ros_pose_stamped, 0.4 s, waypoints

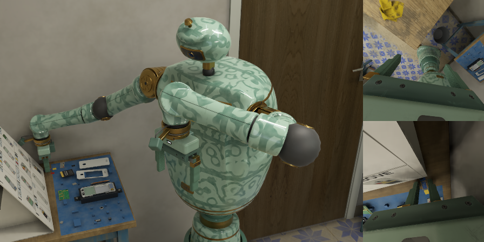R 295 -711 15, -1 0 -100, -44 -90 0, 23. L 368 184 436, 0 0 -100, 0 -100 0, 110. Base. Camera 1017 880 1074, -62 -64 -45, -72 69 -1
right_pose: {position: {x: 0.2948, y: -0.7108, z: 0.0154}, orientation: {x: -0.975, y: 0.223, z: 0.004, w: 0.001}}
right_gripper: {position: 0.0230}
left_pose: {position: {x: 0.3679, y: 0.1836, z: 0.4359}, orientation: {x: 1.000, y: 0.000, z: -0.002, w: 0.001}}
left_gripper: {position: 0.1100}
base: {forward: 0.0000, left: 0.0000, turn_left: 0.000}

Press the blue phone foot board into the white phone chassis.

right_pose: {position: {x: 0.2941, y: -0.7106, z: 0.0096}, orientation: {x: -0.975, y: 0.222, z: 0.004, w: 0.000}}
right_gripper: {position: 0.0109}
left_pose: {position: {x: 0.3677, y: 0.1838, z: 0.4359}, orientation: {x: 1.000, y: 0.000, z: -0.002, w: 0.001}}
